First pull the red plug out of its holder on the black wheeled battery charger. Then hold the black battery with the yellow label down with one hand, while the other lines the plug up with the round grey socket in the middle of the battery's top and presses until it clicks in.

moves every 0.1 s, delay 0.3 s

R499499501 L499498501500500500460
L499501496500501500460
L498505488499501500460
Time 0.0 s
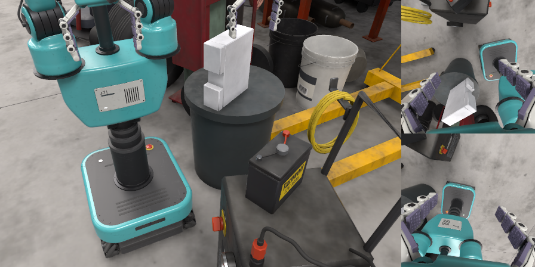C540 R452577414500600500408500460116e386506498 L537590472500600500408500460116e460505543

L498513473498503500460
R499498500 L498520459497505499467
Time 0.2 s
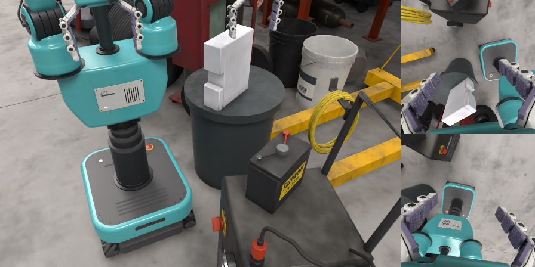C540 R452577414500600500408500460116e386506498 L537591472500600500408500460115e461505543

L498526448496506499500
L498529442496507499500
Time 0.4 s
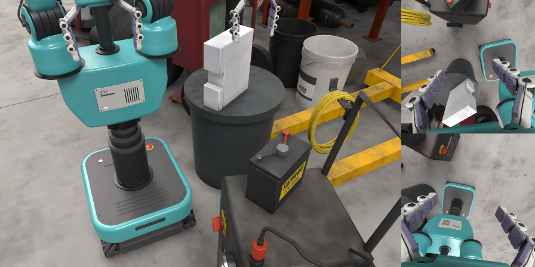C540 R452577414500600500408500460116e386506498 L537593468500600499408500461074e462505541

L498530440496507499500
L497531439496507499500
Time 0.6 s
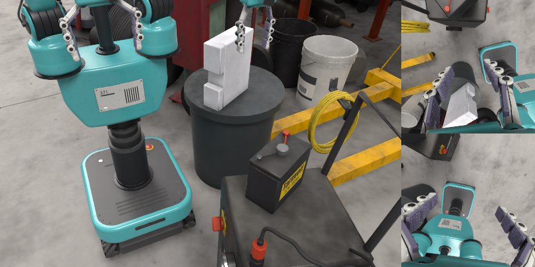C540 R452577414500600500408500460116e386506498 L537597460500600497406500465066e467505536

L497531438495507499500
L497531438495507499500
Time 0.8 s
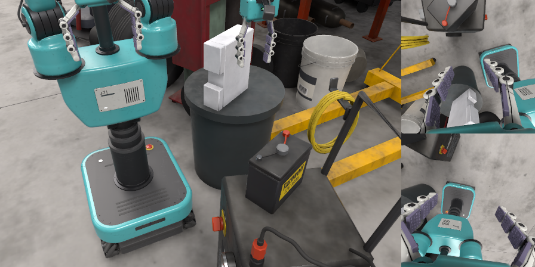C540 R452577414500600500408500460116e386506498 L537603449501600496405499469066e472507530

L498530438495508500500
L498530439495508500500
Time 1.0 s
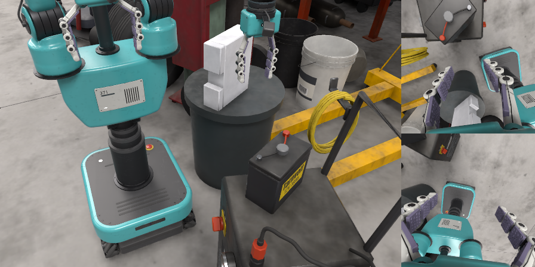C540 R452577414500600500408500460116e386506498 L536609438501600493404499473066e476509522

L498531439495507499500
L498531439495507499500
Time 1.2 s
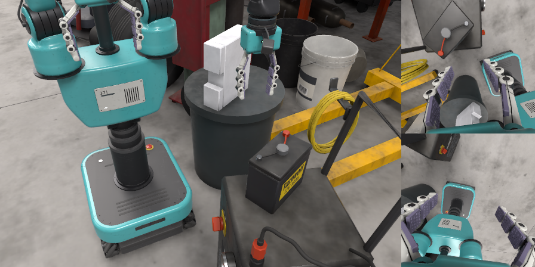C540 R452577414500600500408500460116e386506498 L536614427501600491403499477066e480512514

L497531438495507499500
L497531438495507499500
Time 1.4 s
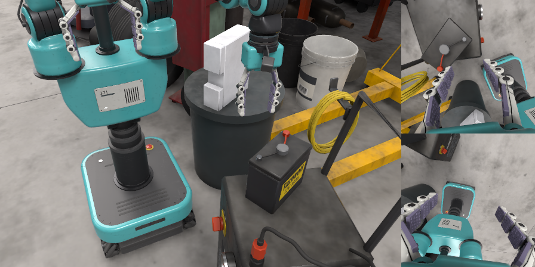C540 R452577414500600500408500460116e386506498 L536620416501599488402498482066e483517506

L497531438495507499500
L498530439495507499500
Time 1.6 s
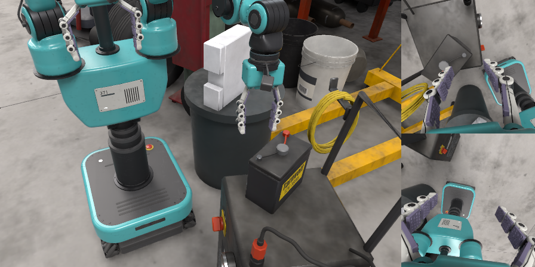C540 R452577414500600500408500460116e386506498 L535626405500599486401498486066e486522498

L498531439495508499500
L498533440495508499500
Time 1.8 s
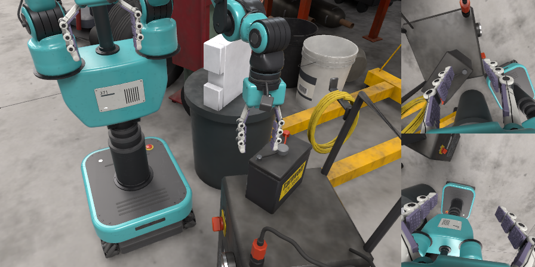C540 R452577414500600500408500460116e386506498 L535632394500599483400499490066e488529491

L498535443495507499500
R499499501 L498537447495507499500
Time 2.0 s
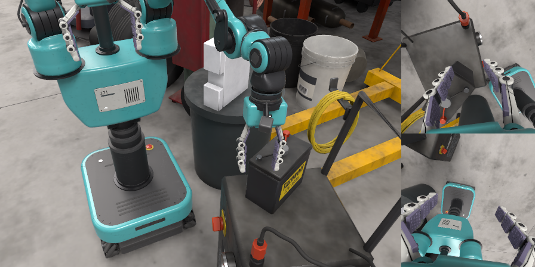C540 R452577414500600500408500460116e386506498 L535637384500598481400499495066e490536484

L498534457495506499500
L498527468496505499500
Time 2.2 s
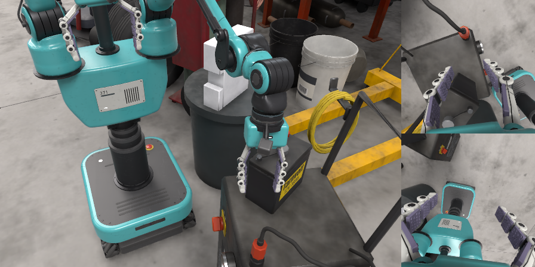C540 R452577414500600500408500460116e386506498 L534644373499598479400499500066e492546477

L499517482
hold
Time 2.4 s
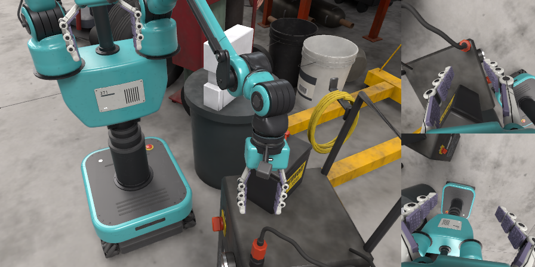C540 R452577414500600500408500460116e386506498 L534651365499597476400499504066e493555471

L500501498
L500498500
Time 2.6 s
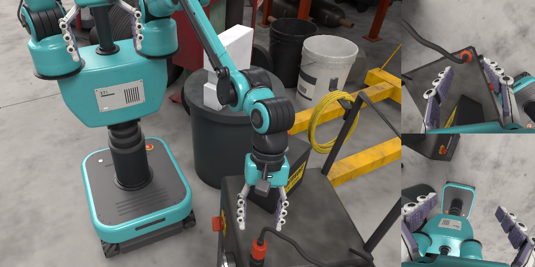C540 R452577414500600500408500460116e386506499 L534655360498597475400500506066e493561469

hold
hold
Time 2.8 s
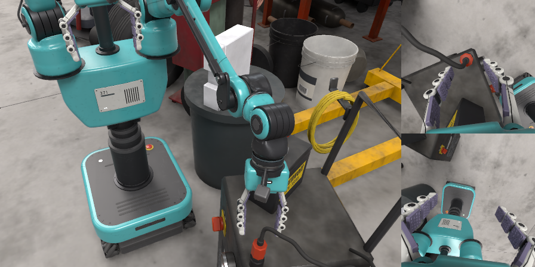C540 R452577414500600500408500460116e386506499 L534656360499597475400500506066e493561469

hold
hold
L499497501
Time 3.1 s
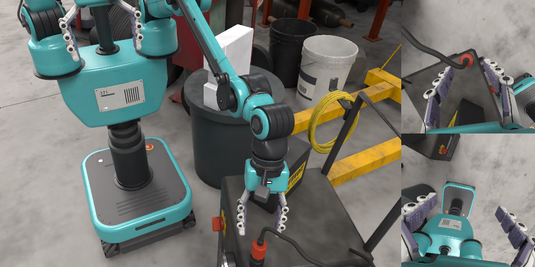C540 R452577414500600500408500460116e386506498 L534655360499597474400500506066e493562469

L499496501
hold
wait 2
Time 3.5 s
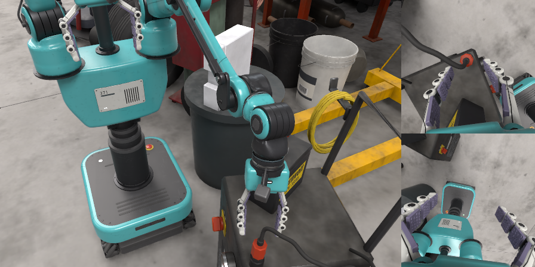C540 R452577414500600500408500460116e386506498 L534655360499597474400500506066e493561469

L500506499
L500516497
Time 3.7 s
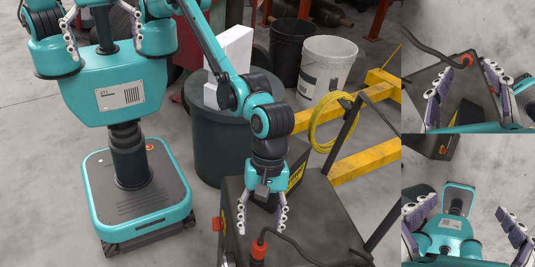C540 R452577414500600500408500460116e386506498 L534655360499597474400500506066e493561469

L500526494
L500531492
L500529492
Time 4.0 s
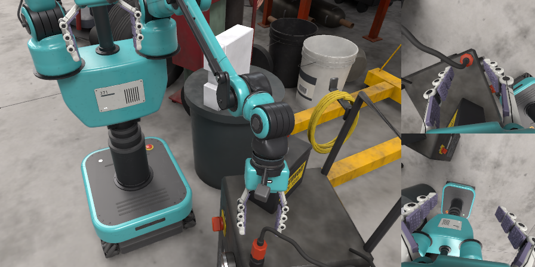C540 R452577414500600500408500460116e386506498 L534656360499597474400500506066e493563468

L500524494
L499515496
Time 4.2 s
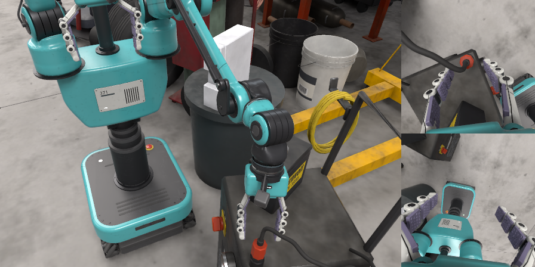C540 R452577414500600500408500460116e386506498 L534661358499597474400500506066e494568467

hold
hold
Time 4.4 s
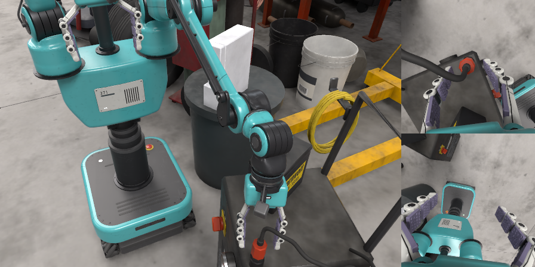C540 R452577414500600500408500460116e386506498 L534667357499597474400500506066e494573465

L500498501499500500460
L500498501500500500460
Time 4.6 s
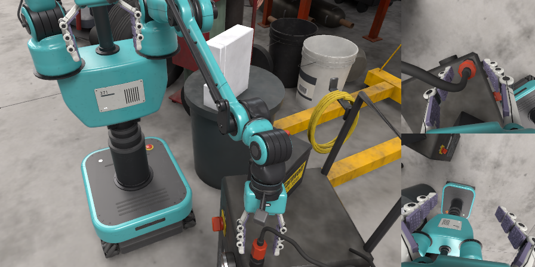C540 R452577414500600500408500460116e386506499 L534670356499597474400500506066e494575465

L500498501500500500460
L499498501500500500460
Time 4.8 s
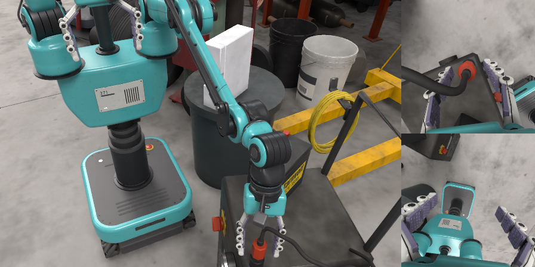C540 R452577414500600500408500460116e386506499 L534670356499597474400500506066e494575465

L499498501500500500460
L499498501500500500490
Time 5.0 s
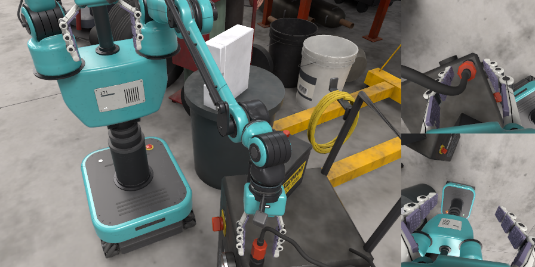C540 R452577414500600500408500460116e386506498 L534670356499597474400500506055e494575465

L499498501500500500490
L499498501500500500490
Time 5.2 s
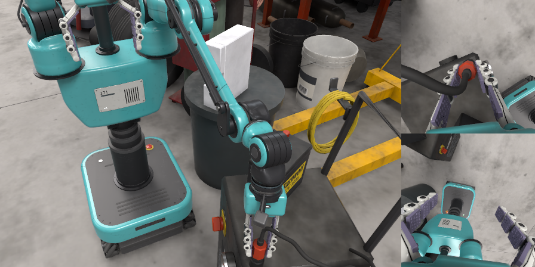C540 R452577414500600500408500460116e386506498 L534670356499597474400500506031e494575465

hold
hold
hold
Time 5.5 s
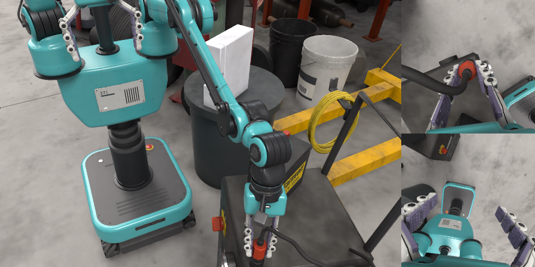C540 R452577414500600500408500460116e386506498 L534670356499597474400500506031e494575465

hold
R506503500500500499460 L499492501
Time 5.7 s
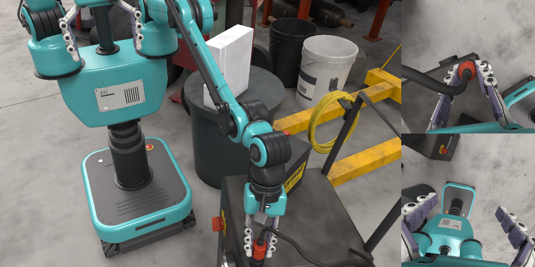C540 R452577414500600500408500460116e386506499 L534670356499597474400500506031e494575465

R514508498501500497460 L499485501
R527516496502500495460 L500476505500501500500
R537523495503500493460 L502466510499503500500
R546529493503500492460 L505460519499505500500
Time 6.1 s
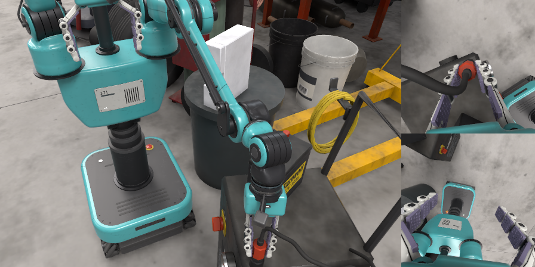C540 R453578413500600500408500460116e386506498 L534670356499597474400500506031e494575465

R552533490504500491460 L509458524500507501500
R555534489504500490460 L511452530500509501500
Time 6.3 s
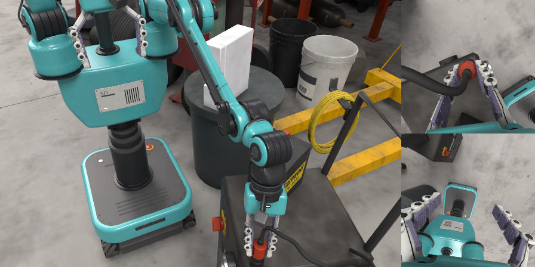C540 R458581412503600502408504460083e389507494 L534665357498597474400500507031e494570466

R554534490504500490460 L511448534500510500500
R553533491504500490500 L511448537500510500500
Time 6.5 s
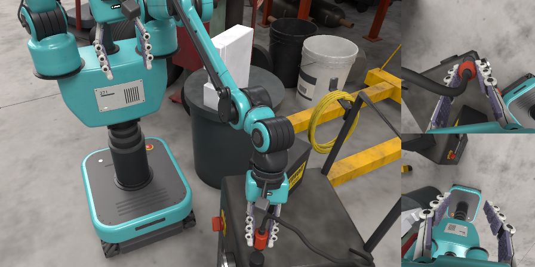C540 R466586411508600504409509460052e394508489 L535659360498596474401500510031e495562469

R553533491504500490500 L512450539500510499500
R554533490504500490500 L514456543500511500500
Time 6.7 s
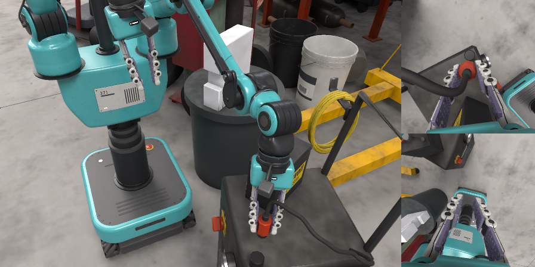C540 R476593409514599507409515461020e400511484 L537651365495596474401499515031e495554473

R554534490503500490500 L516463548500513500500
R554534490503500490500 L517474554500514500500
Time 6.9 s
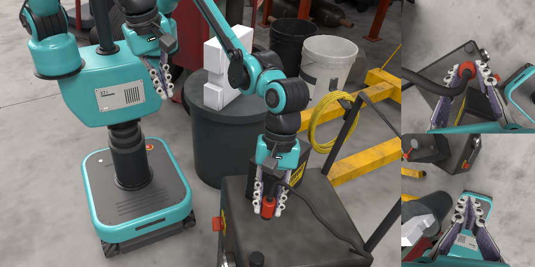C540 R485599407519598509410521461000e405515478 L539642371494596474402500521031e495546478

R554533490504500489500 L518483557500514499500
R553533490504500489500 L518491557500514499500
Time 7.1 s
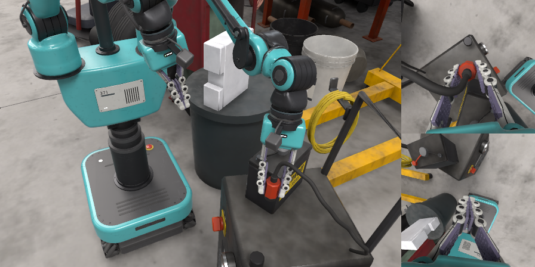C540 R495605405524596512412527462000e411519473 L542635379492596475404500528031e496539484

R553533489504501490500 L516496553501513499500
R553533490504501490500 L513498543501510500500
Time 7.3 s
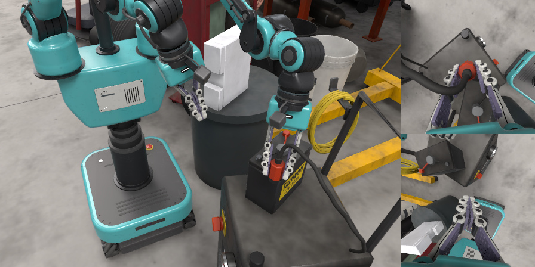C540 R505611403530595513413533462000e416524468 L546631388490596475407500536031e496534489

R553533490504500490500 L509498531500507500500
R549534492504500489500 L504498518
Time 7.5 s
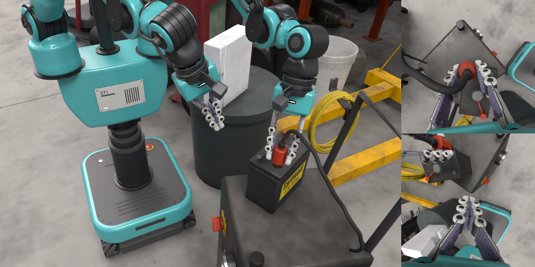C540 R514618402535592516416539463000e422531464 L549630398488596476410500544031e497531494

R543534495503500489500 L501498508500502499500
R531530498503501491500
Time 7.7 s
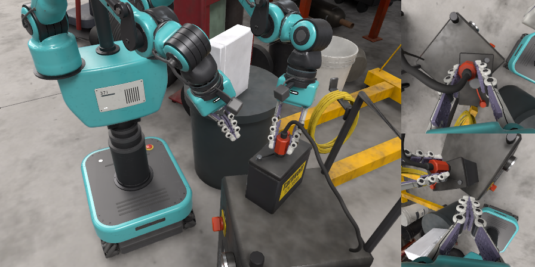C540 R524624400540590518418544465000e427538460 L551630405487596477413499549031e498529497

R519523501502500493500
R509513502501500495500 L498496501
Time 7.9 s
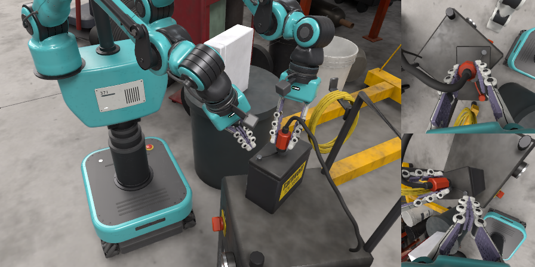C540 R533630398546587521421550466000e431546456 L552630408486596478414499551031e498529497

hold
hold
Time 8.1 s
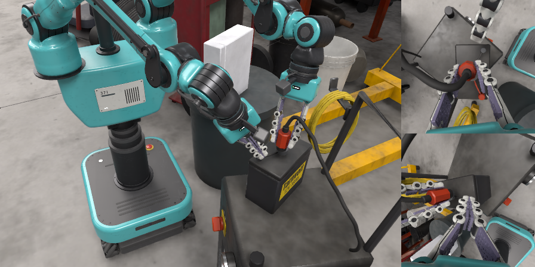C540 R538636398550584522423555467000e434551454 L552631408486597478414499551031e498529497

hold
hold
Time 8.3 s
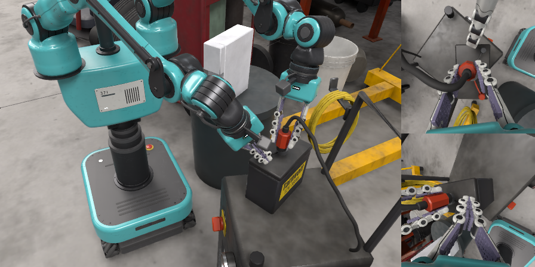C540 R540638398552582523425557467000e434552454 L552630408486597478414499551031e498529497

hold
hold
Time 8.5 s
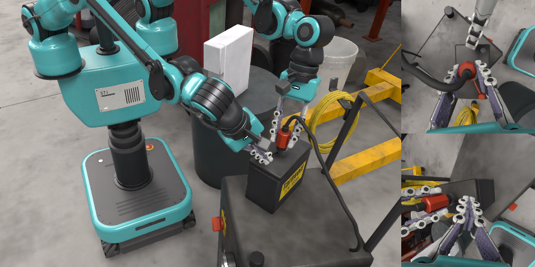C540 R540638398553582523425557467000e434552454 L552630408486597478414499551031e498529497

R497496501
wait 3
R500498501
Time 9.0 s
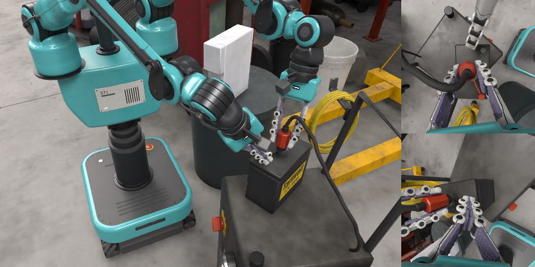C540 R540638398553582523425557467000e434551454 L552630408486597478414499551031e498529497

R505503503501500500500 L500498503
R510509506 L501499506499500499500
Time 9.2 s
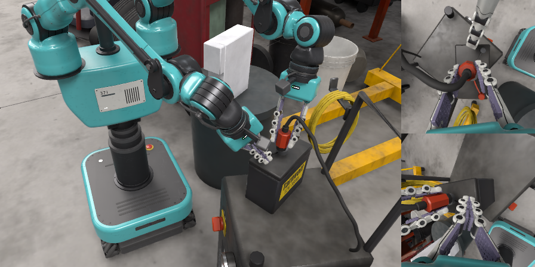C540 R540638398553582523425557467000e434551454 L552630408486597478414499551031e498529497

R514512508 L503501510
R514511508 L503501512
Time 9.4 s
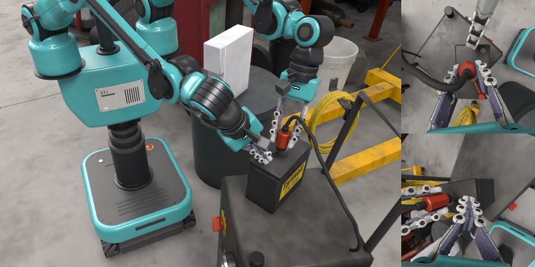C540 R540638399553582523425557467000e434552454 L552630408486597478414499551031e498529497

R511508507 L504502513499500499500
R507506505 L504502513
